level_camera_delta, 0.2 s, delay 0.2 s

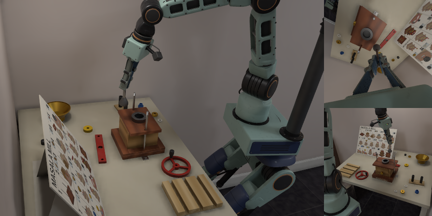R -74 516 1051, -25 96 10, -38 0 -93, 9. Camera 783, 6 50 87, 99 -11 0

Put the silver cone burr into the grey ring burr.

R559524509500500499491
